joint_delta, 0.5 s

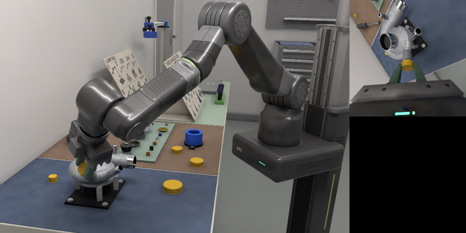R joints -22 65 46 -31 78 13, 751 95 126, 8 -50 -86, -29 81 -50, 32. Torso joints 482. Camera 890 879 507, -41 -86 -30, -90 43 2

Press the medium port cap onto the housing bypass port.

R505496528497477508468
